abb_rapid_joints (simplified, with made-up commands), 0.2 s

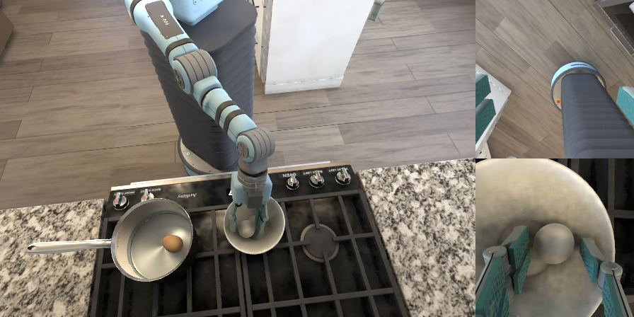R joints 72 18 22 -14 -76 27, 593 -462 245, 21 -40 -89, -68 -71 16, 54. L joints 100 0 15 0 -115 0, 552 212 446, 0 0 -100, 0 -100 0, 120. Torso joints 397. Camera 702 -605 905, -32 36 -87, 78 63 -3
T_ROB_R: MoveAbsJ [71.8,17.5,22.0,-14.2,-75.8,27.2], v10, fine, tool0;
T_ROB_R: g_MoveTo 54.1;
T_ROB_L: MoveAbsJ [100.2,0.0,15.3,0.0,-115.4,0.0], v10, fine, tool0;
T_ROB_L: g_MoveTo 120.0;
Set_torso [397.2];

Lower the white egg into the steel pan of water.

T_ROB_R: MoveAbsJ [71.9,17.5,21.8,-14.2,-75.6,27.2], v10, fine, tool0;
